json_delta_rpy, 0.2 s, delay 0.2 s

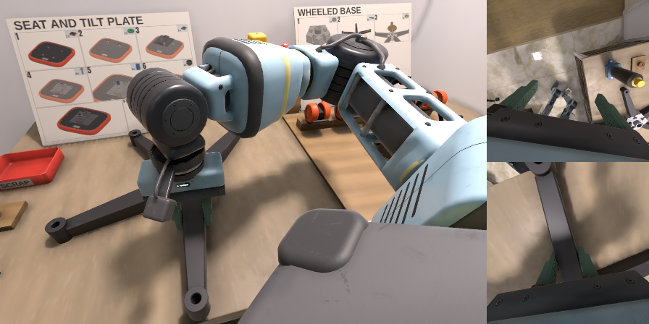R 419 -202 32, -1 0 -100, 66 75 0, 36. L 502 265 275, 0 0 -100, 44 -90 1, 110. Base. Head -52 40. Camera 206 -67 362, 47 -60 -65, -79 -62 0

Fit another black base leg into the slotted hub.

{"right": {"position": {"x": 0.1, "y": 0.1, "z": -3.5}, "grip": 0.24}}
